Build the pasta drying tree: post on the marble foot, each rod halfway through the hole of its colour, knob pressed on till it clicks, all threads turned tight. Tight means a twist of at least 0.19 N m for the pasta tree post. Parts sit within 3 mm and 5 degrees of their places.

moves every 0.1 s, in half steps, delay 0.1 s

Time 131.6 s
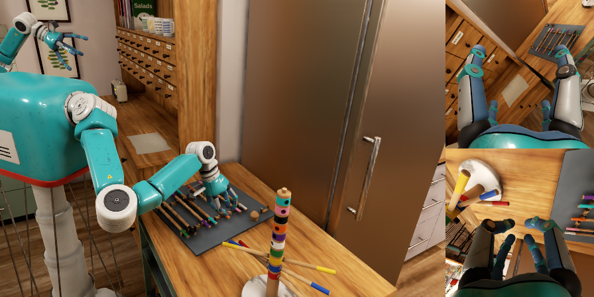C524 R501646459540592496508500600026t500480623i520500623m500520623r480500623e437608404 L345541589583555510521485403126t500573623i573500623m500427623r427500623e248560599

R436528578480428503500e526480501
R432536573486428508500e524482502
R430544567491428514500e521488505
R428548564496426518500e520490507
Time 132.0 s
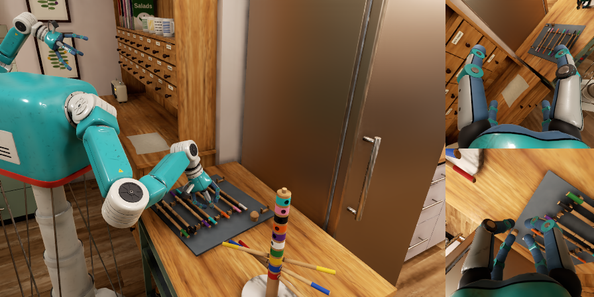C524 R488653474537593504462511592026t500480623i520500623m500520623r480500623e442606404 L345541589583555510521485403126t500573623i573500623m500427623r427500623e248560599

R427554559499426523500e523492511
R426558555502428526500e528496517
R427562552503430528500
R428564551505432526500
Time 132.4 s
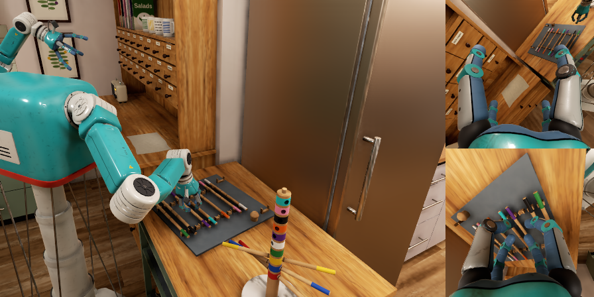C524 R469667488510598519415499552026t500480623i520500623m500520623r480500623e449604408 L345541589583555510521485403126t500573623i573500623m500427623r427500623e248560599

R436564545505438524500
R446562535503448520500
R461556524502464516500
R476546515503478510500
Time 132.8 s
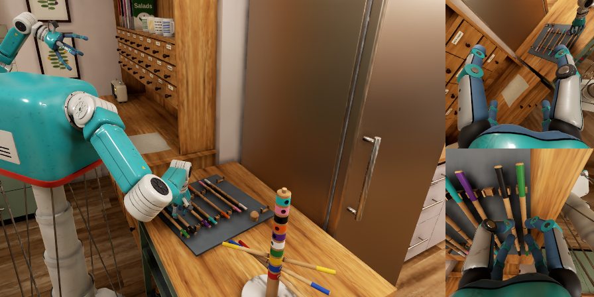C524 R457681497487597521403483516026t500480623i520500623m500520623r480500623e454610417 L345541589583555510521485403126t500573623i573500623m500427623r427500623e248560599

R489530506501490504500
R496516501
R499506498500500500500
hold
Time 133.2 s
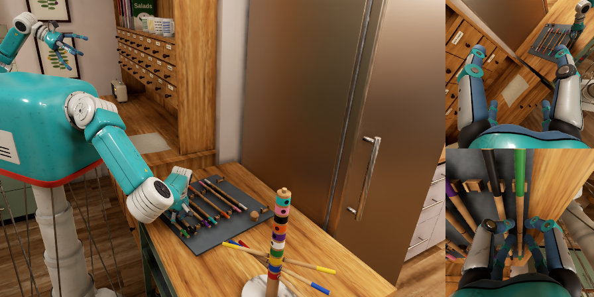C524 R455686497484597520402481511026t500480623i520500623m500520623r480500623e453613418 L345541589583555510521485403126t500573623i573500623m500427623r427500623e248560599

hold
hold
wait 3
R500506500
R500512500
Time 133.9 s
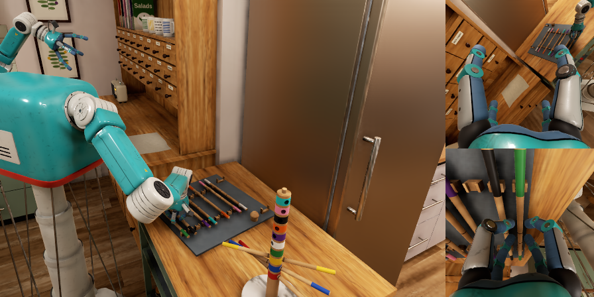C524 R456687497484597520402481511026t500480623i520500623m500520623r480500623e453613418 L345541589583555510521485403126t500573623i573500623m500427623r427500623e248560599

R498520501
R498524501499500498500
R500520500
R499514498
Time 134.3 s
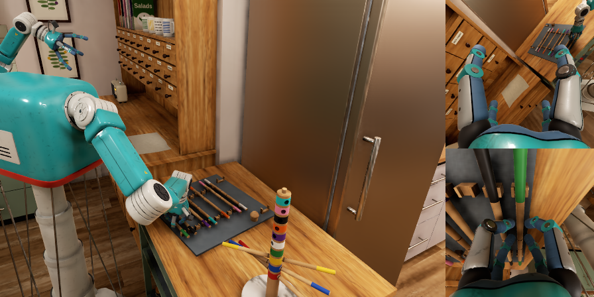C524 R455692498484597520402482511026t500480623i520500623m500520623r480500623e452615420 L345541589583555510521485403126t500573623i573500623m500427623r427500623e248560599

R499508498
hold
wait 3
Rt500505500i495500500m500496500r505500500
hold
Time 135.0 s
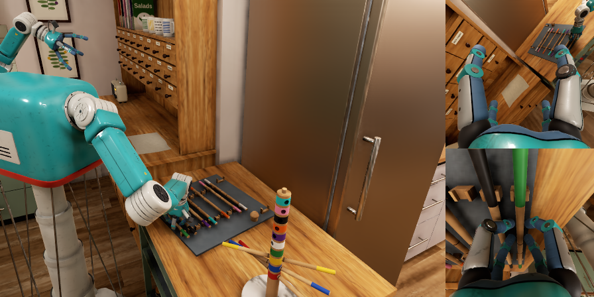C524 R455693498484597520402482511026t500480623i520500623m500520623r480500623e451616420 L345541589583555510521485403126t500573623i573500623m500427623r427500623e248560599

Rt500505500i495500500m500495500r505500500
Rt500506500i494500500m500495500r506500500
Rt500500499i499500500m500495500r505500500
Rt500500499i500500499m500499500r506500500
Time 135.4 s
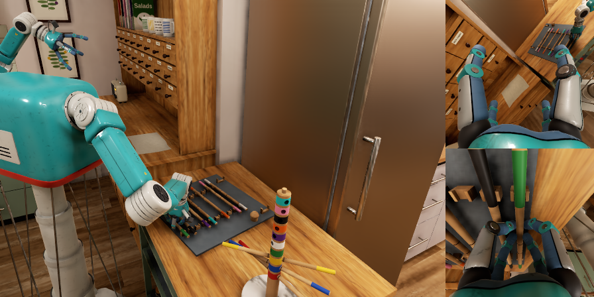C524 R455693498484597520402482511017t500485624i516500624m500515623r485500624e451616420 L345541589583555510521485403126t500573623i573500623m500427623r427500623e248560599

Rt500508496i488500494m500491495r509500495
Rt500516493i478500488m500482489r518500489
Rt500520489i472500482m500475483r525500482
Ri473500483
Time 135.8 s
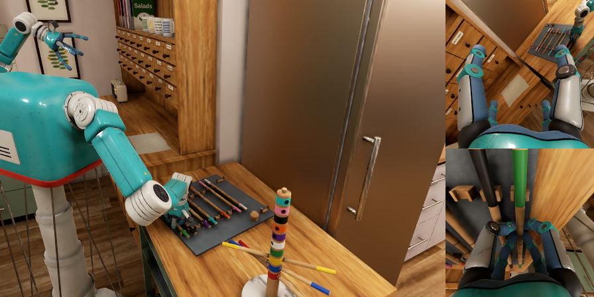C524 R455693498484597520402482511014t500487623i515500623m500514623r488500623e451616420 L345541589583555510521485403126t500573623i573500623m500427623r427500623e248560599

Rm500475483
Rt500517490i475500484
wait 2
R500490500
R499480498
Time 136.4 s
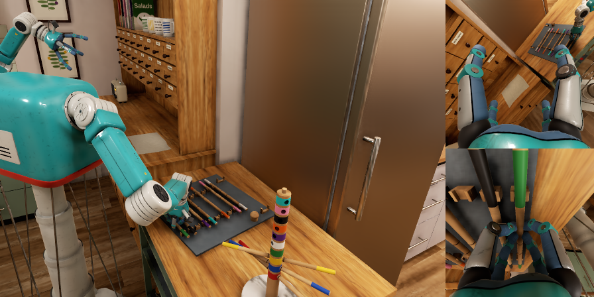C524 R455693498484597520402482511013t500487623i514500623m500514623r488500623e451616420 L345541589583555510521485403126t500573623i573500623m500427623r427500623e248560599

R504466495500504497500
R512452489501510494500
R525438477500522490500
R539428461498536484500
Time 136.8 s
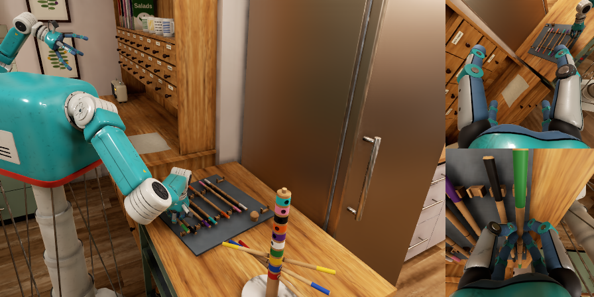C524 R458683495490597521403486520013t500487623i514500623m500514623r488500623e452611415 L345541589583555510521485403126t500573623i573500623m500427623r427500623e248560599

R552422449497548480500
R559418439497556475500
R561418435497562472500
R560420430498566474500e457474459
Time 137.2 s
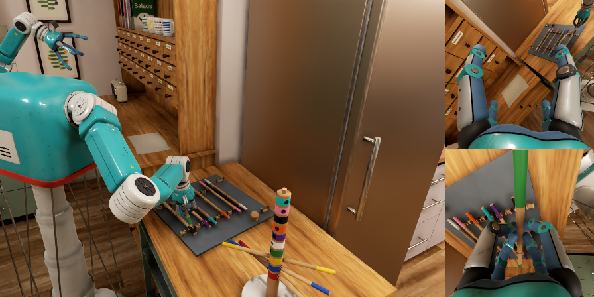C524 R471666482516597517418503557013t500487623i514500623m500514623r488500623e444602404 L345541589583555510521485403126t500573623i573500623m500427623r427500623e249560599

R556424424496570478500e459480465
R548428420496572481500e460490473
R540436416499572486500e455496476
R529446411506574491500e445506479
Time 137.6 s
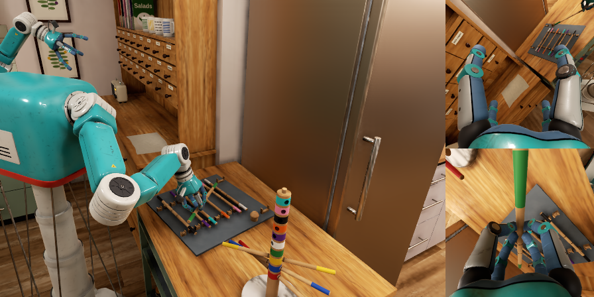C524 R483650465535594501460514590013t500487623i514500623m500514623r488500623e435599398 L345541589583555510521485403126t500573623i573500623m500427623r427500623e248560599

R514458405510574497500e423534487
R500470403518570504500e411542494
R486484401527568510500e397548502
R474494397536564511500e386556517
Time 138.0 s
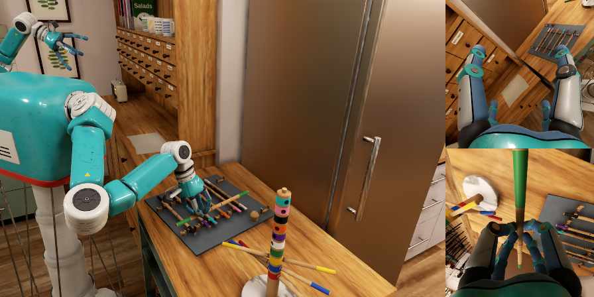C524 R483644444531595496513500599013t500487623i514500623m500514623r488500623e416607396 L345541589583555510521485403126t500573623i573500623m500427623r427500623e248560599

R461506400541560512500e380552527
R453510403547556513500i475501485m501475483r524501483e389534528
R454512407550548510500e409534538
R460512415548542507500e430528537
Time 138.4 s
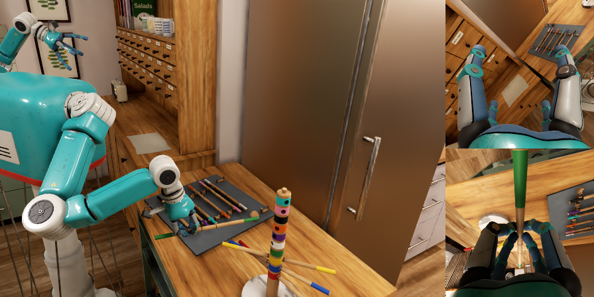C524 R474646423525595517553472580013t500487623i514500623m500514623r488500623e393616403 L345541589583555510521485403126t500573623i573500623m500427623r427500623e249560599

R472512436539534506500
R488508454528524504500t500516491i475501485m501475483r524501483
R501504474514514502500i475501485m501474483r524501483
R507500490i475501484m501474482r524501482
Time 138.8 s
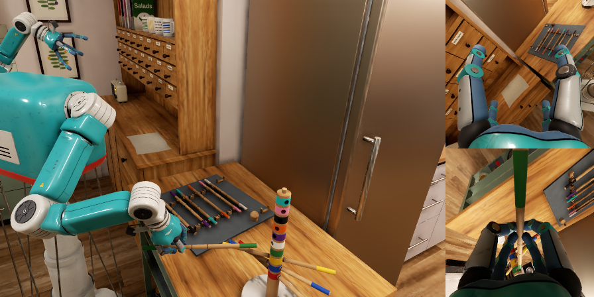C524 R470648413527590533568458560013t500487623i514500623m500514623r488500623e387618406 L345541589583555510521485403126t500573623i573500623m500427623r427500623e249560599

R506498498500500500500i475501485m501475483r524501483
Ri475501485m501475483r524501483
Ri475501485m501475483r524501483
Ri475501484m501474482r524501482
Ri475501484m501474482r524501483
Ri475501484m501474482r524501482
R502496499i475501485m501475483r524501483
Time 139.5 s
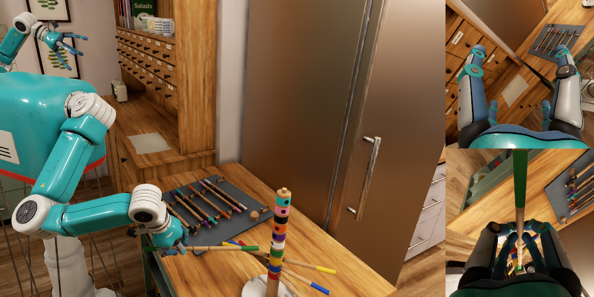C524 R471648412527590533568458560013t500487623i514500623m500514623r488500623e388618405 L345541589583555510521485403126t500573623i573500623m500427623r427500623e248560599

R507496500500500503500i475501484m501475482r524501483
R516496501501500504500i475501484m501474482r524501483
R518496501501500504500i475501484m501474482r524501483
R518496501i475501484m502475482r524501483
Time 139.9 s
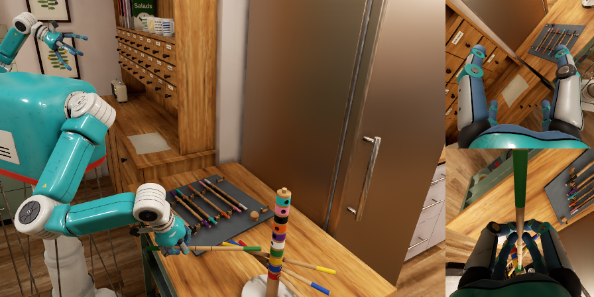C524 R474648413524591533569460560013t500487623i514500623m500514623r488500623e391617404 L345541589583555510521485403126t500573623i573500623m500427623r427500623e248560599

R516496501i475502484m502475482r524501483
R510496500i475502484m502474482r524502483
R504498499i475502484m502474482r524502483
Ri475502484m502474482r524502483
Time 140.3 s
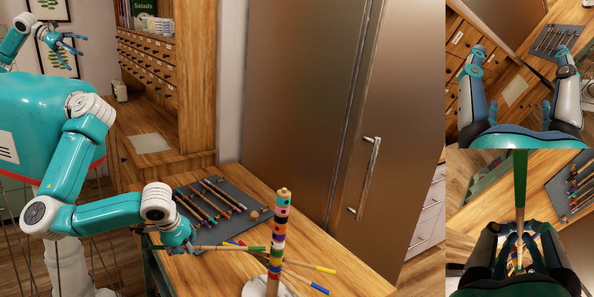C524 R476648413524591533569460560013t500487623i514500623m500514623r488500623e394617403 L345541589583555510521485403126t500573623i573500623m500427623r427500623e248560599

Ri475502484m502474482r524502483
R500498500501500502500i475502484m502474482r524502483
Ri475502484m502474482r524502483
Ri475502484m502474482r524502483
Ri475502484m502474482r524502483
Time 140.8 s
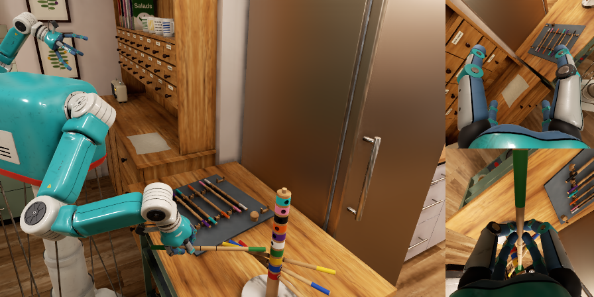C524 R476648413523591534569460560013t500487623i514500623m500514623r488500623e394617403 L345541589583555510521485403126t500573623i573500623m500427623r427500623e248560599

Ri475502484m502474482r524502483
Ri475502484m502474482r524502483
R504498499i475502484m502474482r524502483
R510498500i475502484m502474482r524502483
R516498501i475502484m502474482r524502483
R517498500i475502484m502474482r524502483
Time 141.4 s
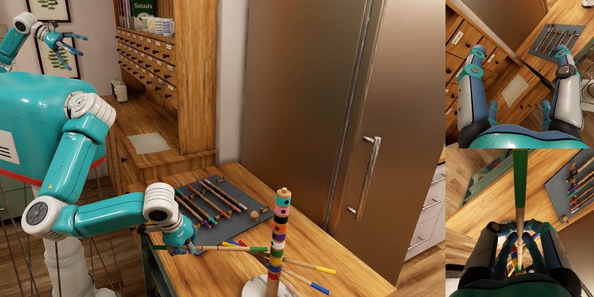C524 R478648413523591534569460560013t500487623i514500623m500514623r488500623e396617403 L345541589583555510521485403126t500573623i573500623m500427623r427500623e248560599

R516498498i475502484m502474482r524502483
R512496499i475502484m502474482r524502483
R507496500i475502484m502474482r524502483
Ri475502484m502474482r525502483
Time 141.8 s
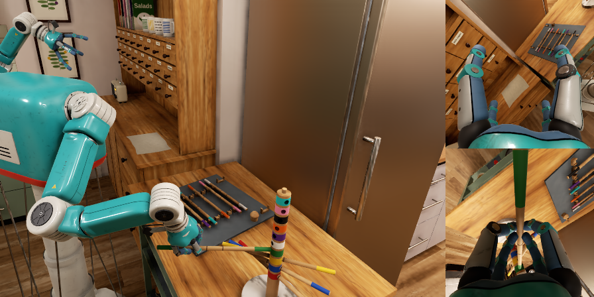C524 R481648413523591534569460560013t500487623i514500623m500514623r488500623e399617402 L345541589583555510521485403126t500573623i573500623m500427623r427500623e248560599

Ri475502484m502474482r525502483
Ri475502484m502474481r524502482
Ri475502484m502474481r524502482
Ri475502484m502474481r525502482
Ri475502485m502474482r525502483
R504498499i475502485m502474482r525502483
R510500500t501515491i475502484m502474481r525502482
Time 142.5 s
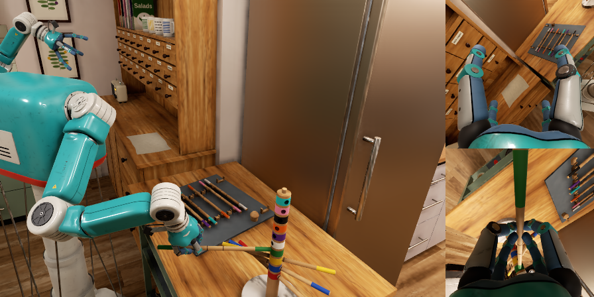C524 R481648413523591534569460560013t500487623i514500623m500514623r488500623e399617402 L345541589583555510521485403126t500573623i573500623m500427623r427500623e248560599

R524500499t501515491i475502484m502474481r525502482
R540498500499500498500i475502484m502474481r525502482
R553498501i475502484m502474481r525502482
R566498501i475503485m502474482r525502483
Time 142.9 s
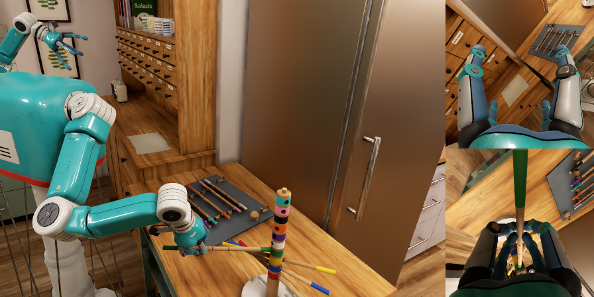C524 R486648412524591533569460560013t500487623i514500623m500514623r488500623e404617402 L345541589583555510521485403126t500573623i573500623m500427623r427500623e248560599

R572498499t501515492i475503485m502474482r525502483
R573498501t501515492i475503485m502474482r525502483e572496506
R573498501i475503484m502474481r525502482e573496511
R573498501i475503484m502474481r525502482
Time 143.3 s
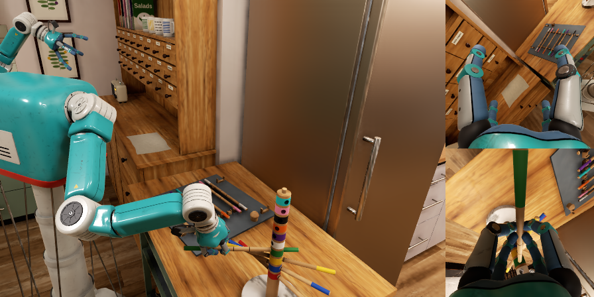C524 R503648413523591533569460560013t500487623i514500623m500514623r488500623e422615402 L345541589583554510521485403126t500573623i573500623m500427623r427500623e248560599

R572498499t501515491i475503484m502474481r525502483
R567498500i475503484m502474481r524503483
R550498500i475503484m502474481r524503483
R530498500t501515492i475503484m502474481r524503483
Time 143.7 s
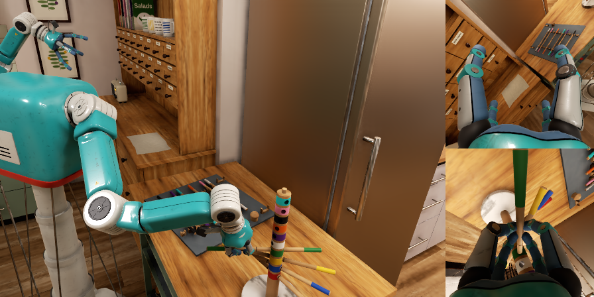C524 R518648413523591533569460560013t500487623i514500623m500514623r488500623e435611405 L345541589583555510521485403126t500573623i573500623m500427623r427500623e249560599

R513498500t501515492i475503484m502474481r524503483
Rt501515492i475503484m502474481r524503483
Rt501515492i475503484m502474481r524503483
R500498500502500499500i475503484m502474481r524503483
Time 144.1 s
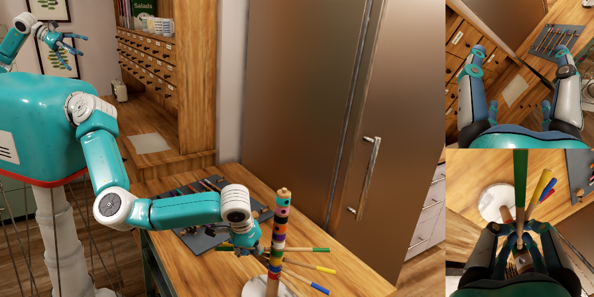C524 R520648413524591533569460560013t500487623i514500623m500514623r488500623e437611405 L345541589583555510521485403126t500573623i573500623m500427623r427500623e249560599

Ri475503484m502474481r524503483
Ri475503484m502474481r524503483
Ri475503484m502474481r524503483
Rt501515492i475503484m502474481r524503483
Rt501515492i475503484m502474481r524503483
R506498501t501515492i475503484m502474481r524503483
R513498500t501515492i475503484m502474481r524503483
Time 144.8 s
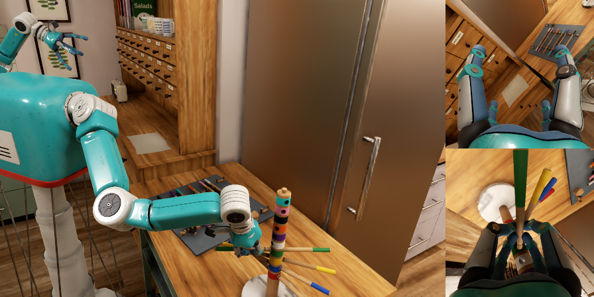C524 R521648413524591533569460560013t500487623i514500623m500514623r488500623e437611405 L345541589583555510521485403126t500573623i573500623m500427623r427500623e249560599

R517498500t501515492i475503484m502474481r524503483
R514498499i475503484m502474481r524503483
R507496500500500500500t501515491i475503484m502474481r524503483
Rt501515491i475503484m502474481r524503483
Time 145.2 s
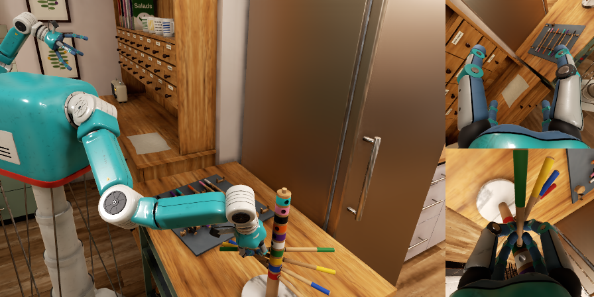C524 R524648413524591533569460560013t500487623i514500623m500514623r488500623e440610406 L345541589583555510521485403126t500573623i573500623m500427623r427500623e249560599

R500498500i475503484m502474481r524503483
Rt501515492i475503484m502474481r524503483
Rt501511494i481502489m502479487r519502488
Rt500504498i493501497m501492496r507501497
Rt500499500i501500500m500501500r499500500
Rt500498500i502500500m500502500r498500500
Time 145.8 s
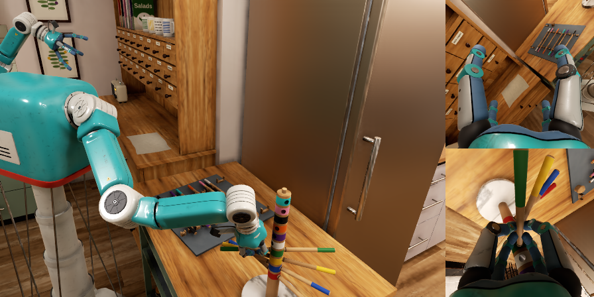C524 R524648413524591533569460560015t500486623i515500624m500514623r487500623e440610406 L345541589583555510521485403126t500573623i573500623m500427623r427500623e249560599

Rt500497500i503500500m500504500r496500500
Rt500496500i503500500m500505500r496500500
Rt500489499i510500499m500511500r488500500
Rm500509500
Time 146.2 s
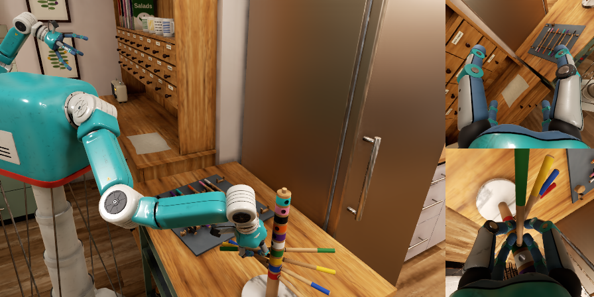C524 R524648413524591533569460560022t500482623i518500624m500518623r483500623e440610406 L345541589583555510521485403126t500573623i573500623m500427623r427500623e249560599

Rt500494500i507500499r492500500
Ri503500500
hold
hold
R498492497t500505500i495500500m500496500r505500500
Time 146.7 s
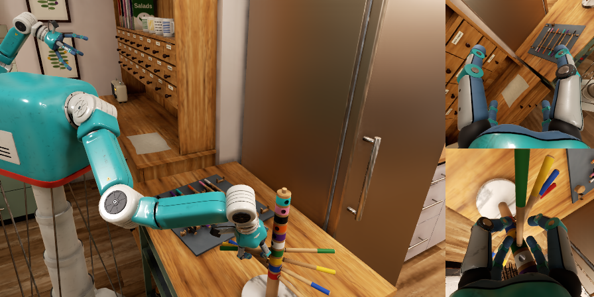C524 R524648413524591533569460560038t500474623i526500623m500526623r474500623e440610406 L345541589583555510521485403126t500573623i573500623m500427623r427500623e249560599

R496484498
R490476507494496499500i495500500
R484472522488488497500t500502499i497500499r503500499
R475474546477480492500t500508497i489500496m500490496r511500496
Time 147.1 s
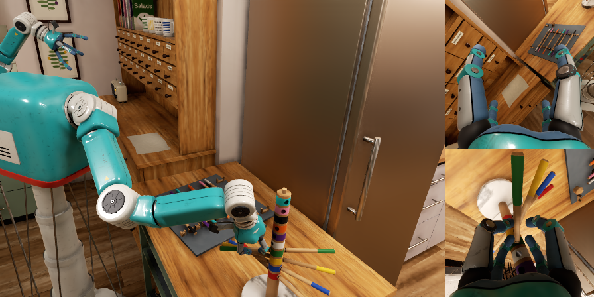C524 R522644414524592530566462565029t500479623i521500623m500522623r479500623e438609404 L345541589583555510521485403126t500573623i573500623m500427623r427500623e249560599

R467480569469470488500t500502499i497500499m500498499r503500499e474510495
R463490595463462487500t500506498i491500497m500492497r509500497
R462498610461458484500t500496502i504500502m500503502r496500502
R464504616461456481500
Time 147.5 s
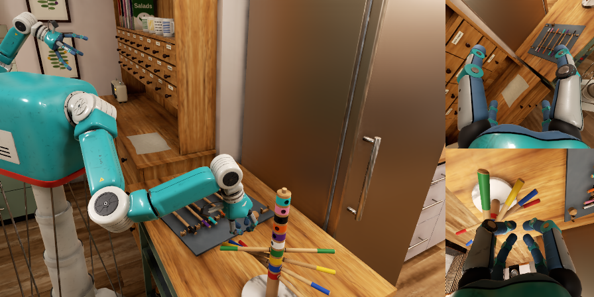C524 R514642433528595512542477588019t500484621i515500621m500516621r486500621e434610404 L345541589583555510521485403126t500573623i573500623m500427623r427500623e248560599

R467510617467454482500
R471514616471450484500
R476518615475448486500
R480522614479448488500
